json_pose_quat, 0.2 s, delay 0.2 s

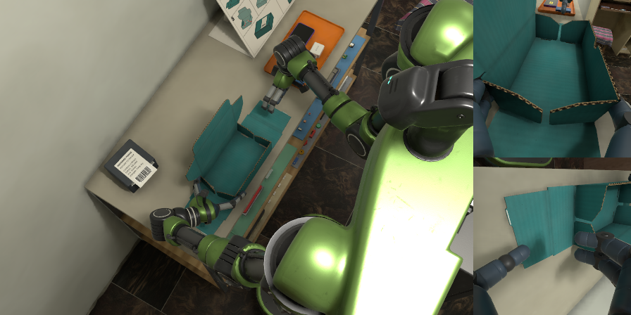R 440 -287 859, 2 61 -79, -1 79 61, 52, tips 0 -35 132, 12 34 134, -12 34 134. L 441 14 839, 7 -91 -40, -100 -8 0, 126, tips 0 73 143, 12 -75 143, -12 -75 143. Base. Camera 83 360 2325, 23 -28 -93, -84 -54 -5
{"right": {"position": [0.440, -0.287, 0.859], "rotation": [0.013, -0.002, 0.947, 0.322], "gripper": 0.052, "thumb": [0.000, -0.035, 0.132], "index": [0.012, 0.034, 0.134], "middle": [-0.012, 0.034, 0.134]}, "left": {"position": [0.441, 0.014, 0.839], "rotation": [0.371, 0.614, -0.569, 0.403], "gripper": 0.126, "thumb": [0.000, 0.073, 0.143], "index": [0.012, -0.075, 0.143], "middle": [-0.012, -0.075, 0.143]}, "base": [0.000, 0.000, 0.000]}

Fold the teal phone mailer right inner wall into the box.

{"right": {"position": [0.440, -0.295, 0.828], "rotation": [0.034, -0.009, 0.939, 0.341]}, "left": {"position": [0.440, 0.012, 0.836], "rotation": [0.371, 0.616, -0.569, 0.399], "gripper": 0.116, "thumb": [0.000, 0.032, 0.149], "index": [0.012, -0.040, 0.151], "middle": [-0.012, -0.036, 0.149]}}
